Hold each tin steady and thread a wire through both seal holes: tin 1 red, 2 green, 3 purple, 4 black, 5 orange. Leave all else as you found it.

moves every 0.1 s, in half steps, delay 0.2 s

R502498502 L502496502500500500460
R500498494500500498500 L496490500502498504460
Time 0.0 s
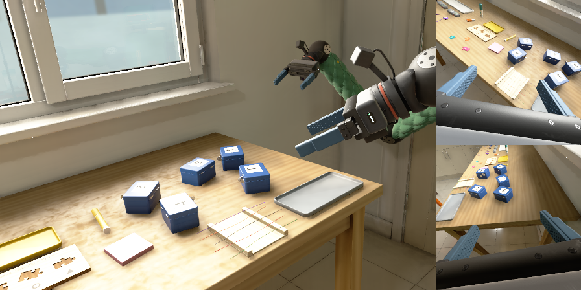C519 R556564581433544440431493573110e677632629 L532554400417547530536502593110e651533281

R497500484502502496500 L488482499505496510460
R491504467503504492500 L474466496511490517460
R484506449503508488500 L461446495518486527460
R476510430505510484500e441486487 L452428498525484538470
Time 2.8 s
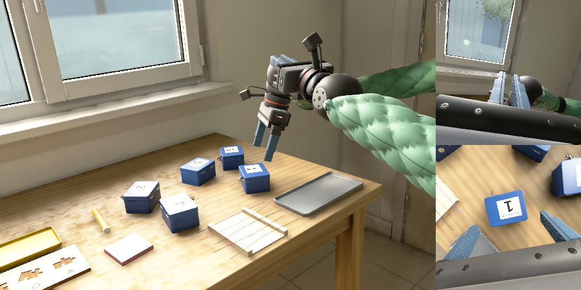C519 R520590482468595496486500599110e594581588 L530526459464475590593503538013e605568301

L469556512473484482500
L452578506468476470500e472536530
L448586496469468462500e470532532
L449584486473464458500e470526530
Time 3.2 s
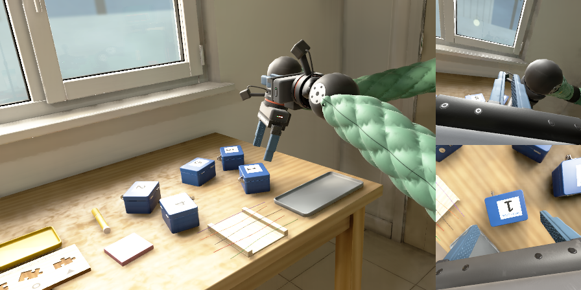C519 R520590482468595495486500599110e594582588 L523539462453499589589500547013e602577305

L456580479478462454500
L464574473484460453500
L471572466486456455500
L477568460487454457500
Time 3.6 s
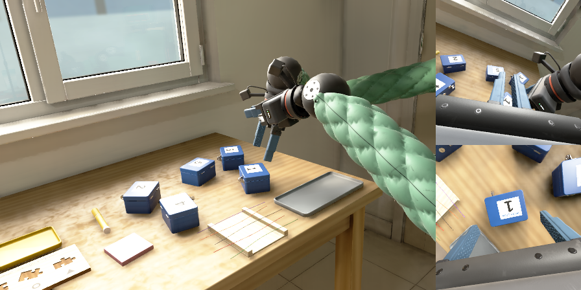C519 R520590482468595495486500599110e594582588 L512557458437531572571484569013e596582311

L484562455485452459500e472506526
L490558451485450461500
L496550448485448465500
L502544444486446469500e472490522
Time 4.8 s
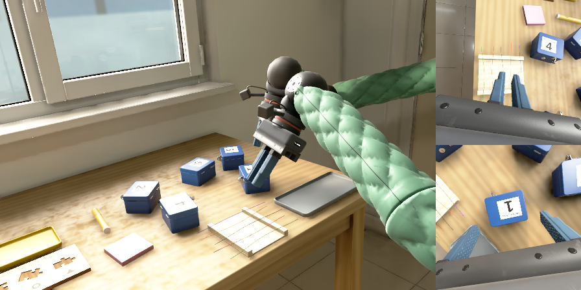C519 R520590482468595495486500599110e594581588 L510586425443580480458492590013e582579324

L509542489496488498500e498480498
L506532498e500480496
L504516502e500488496
L502504502
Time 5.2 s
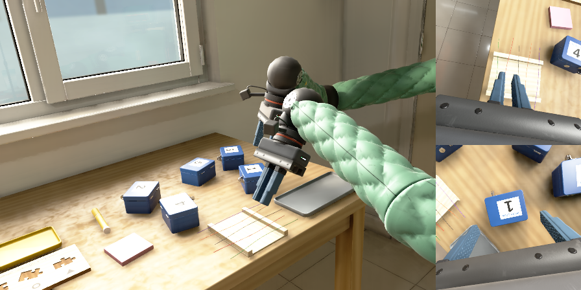C519 R520590482468595495486500599110e594581588 L513595420451580465442500581013e581572322

hold
hold
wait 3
R504494502 L504492502
hold
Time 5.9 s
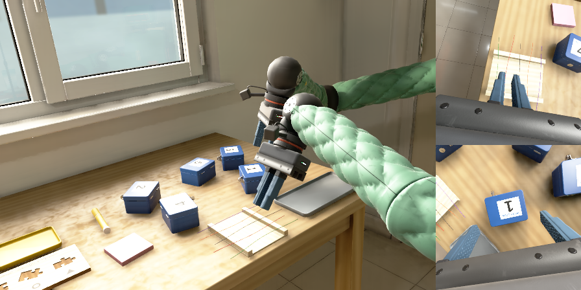C519 R520590482468595495486500599110e594582588 L513597420451580465442500581013e582570321

hold
hold
R500504500 L500502500
R494512498 L498506496
R488524495 L493514492
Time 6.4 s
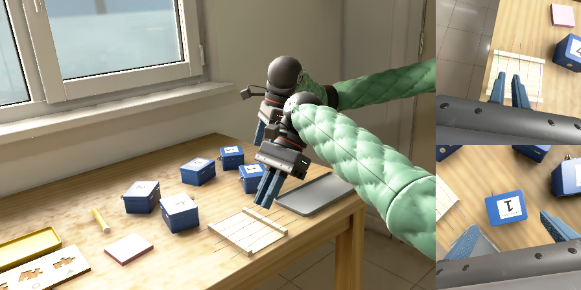C519 R520590482468595495486500599110e594581588 L513596420451580465442500581013e581570321

R481534493 L489522489
R479548494 L485530487
R480552496 L485534487
R482548497 L485536489
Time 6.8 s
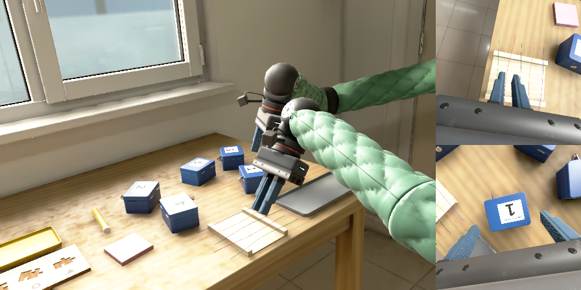C519 R518595481468595495486500599110e594584587 L511600418451580465442500581013e583571320

R486538499 L487532489
R494522498 L491522493
R498512500 L496516496
R500504502 L498508498
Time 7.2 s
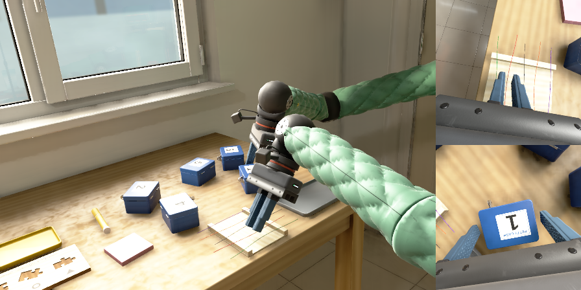C519 R513606480468595495486500599110e595588585 L508608415451580465442500581013e584573319

R500500502 L500504498
hold
hold
hold
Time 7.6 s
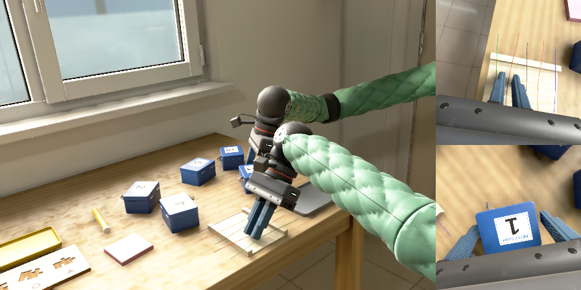C519 R513608480468595495486500599110e595589585 L507611414451580465442500581013e585574319

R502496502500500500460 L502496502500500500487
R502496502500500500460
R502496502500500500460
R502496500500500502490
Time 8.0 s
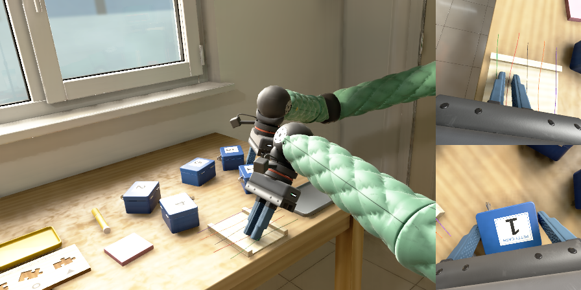C519 R512608480468595495486500599091e595589585 L507611414451580465442500581007e585574319

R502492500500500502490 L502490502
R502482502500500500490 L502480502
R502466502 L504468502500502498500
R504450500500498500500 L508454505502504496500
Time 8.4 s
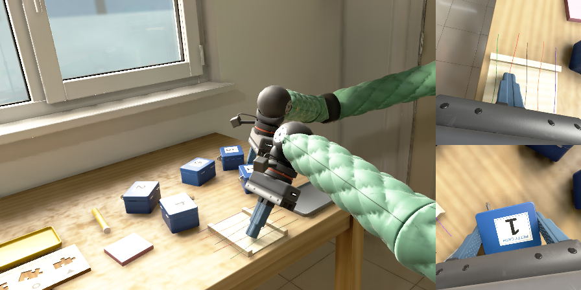C519 R512607480467594495486500599090e595589585 L507610414451580465442500581000e585574319

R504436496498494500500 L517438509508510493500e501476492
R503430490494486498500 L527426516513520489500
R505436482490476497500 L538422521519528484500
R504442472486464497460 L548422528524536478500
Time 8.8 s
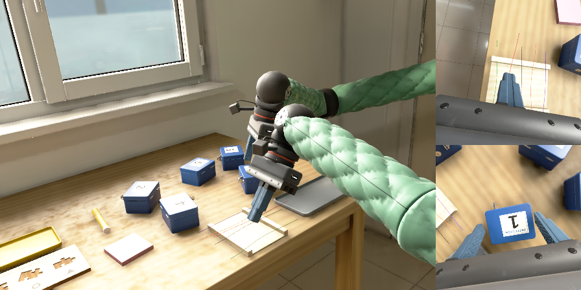C519 R512597479468594493483501598091e593584585 L509600415452583471446499584000e585570318

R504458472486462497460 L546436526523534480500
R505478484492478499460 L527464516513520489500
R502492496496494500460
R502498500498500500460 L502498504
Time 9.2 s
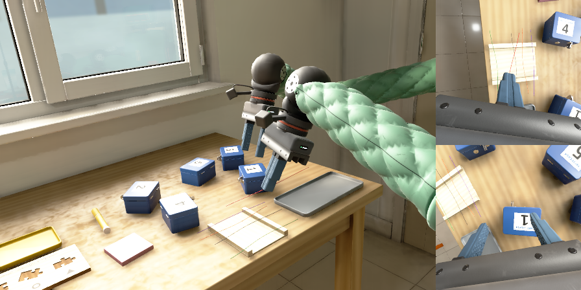C519 R513587474474594478460510591065e592581584 L518586420459591494467491594000e590564312

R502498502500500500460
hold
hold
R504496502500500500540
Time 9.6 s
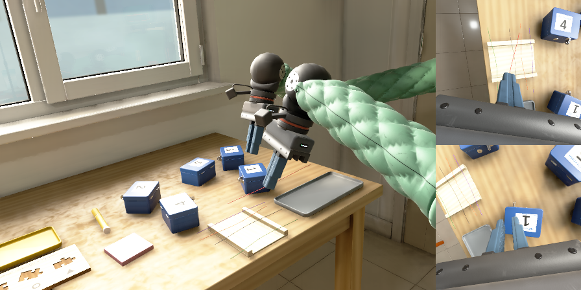C519 R513587473474594477459510591003e592581584 L518586421460592495467491594000e590564312

R504494504500502500540
R507494508502506500540
R511494511504512502540
R513496515506516502540
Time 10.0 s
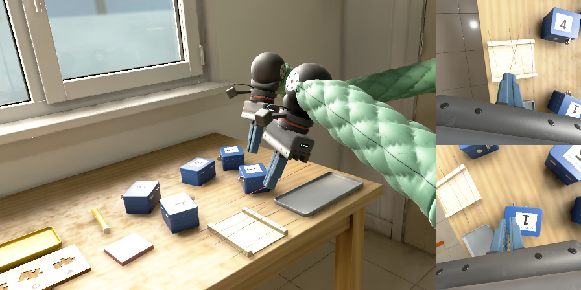C519 R513586474473594478461510591017e592581584 L518586421460592495467491594000e590564312

R516500519508520501540
R518506523508522503540
R518512523508522503524
R516514519508518501500
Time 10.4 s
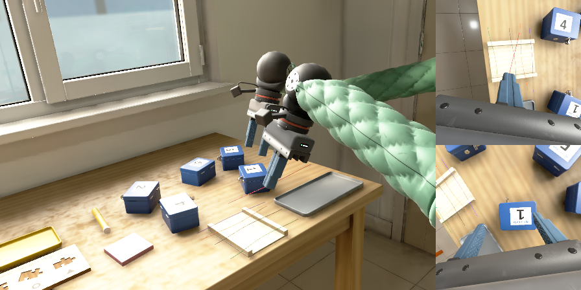C519 R516587477470594486472505596097e592579585 L518586421460592495467491594000e590564312

R511512511506514502500
R509508507504510502500
R506504506
hold
